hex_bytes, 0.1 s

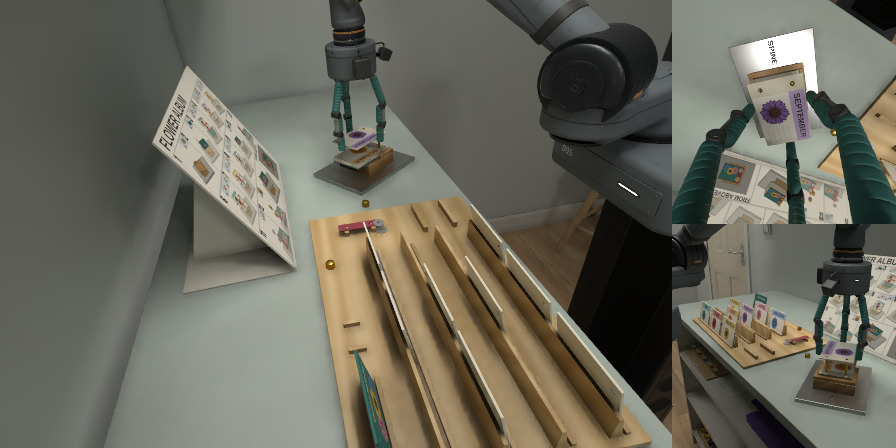R 12 372 856, 1 100 -1, 98 -1 -21, 87. Camera 461, -5 58 82, 100 9 0

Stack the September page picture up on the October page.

80D8068638147F9819681
